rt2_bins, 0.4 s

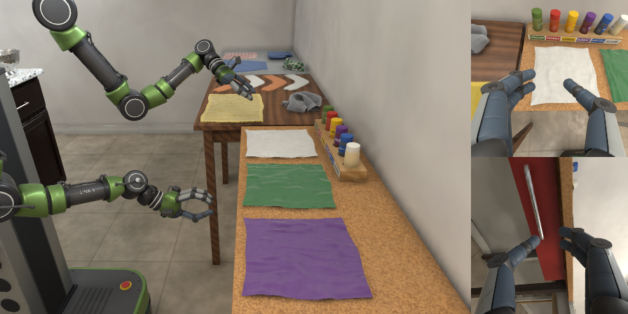R 543 -14 762, 100 -2 -2, 2 -6 100, 30, tips 0 -24 146, 12 23 147, -12 23 147. L 669 391 991, 77 -5 -64, -6 -100 0, 44, tips 0 31 146, 12 -30 147, -12 -30 147. Base. Camera 678 -885 1369, -5 89 -45, 100 4 -2

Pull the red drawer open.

0 148 138 120 121 125 130 194 128 128 128 128 128 128 128 128 128 128 128 128 128 128 128 167 128 128 128 128 128 128 128 128 128 128 128 128
